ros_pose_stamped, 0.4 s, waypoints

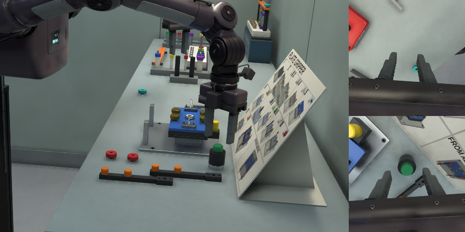R 618 -211 87, 1 0 -100, 82 -57 0, 56. L 440 304 183, 0 0 -100, -74 -67 0, 36. Base. Camera 653 -1411 525, -12 94 -32, 99 14 6
right_pose: {position: {x: 0.6183, y: -0.2107, z: 0.0868}, orientation: {x: 0.885, y: 0.465, z: 0.003, w: 0.001}}
right_gripper: {position: 0.0562}
left_pose: {position: {x: 0.4402, y: 0.3038, z: 0.1825}, orientation: {x: -0.915, y: 0.403, z: -0.001, w: 0.001}}
left_gripper: {position: 0.0361}
base: {forward: 0.0000, left: 0.0000, turn_left: 0.000}

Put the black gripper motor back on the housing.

right_pose: {position: {x: 0.6181, y: -0.2111, z: 0.0336}, orientation: {x: 0.887, y: 0.461, z: 0.002, w: 0.001}}
right_gripper: {position: 0.0568}
left_pose: {position: {x: 0.4407, y: 0.3038, z: 0.1823}, orientation: {x: -0.915, y: 0.403, z: 0.000, w: 0.000}}
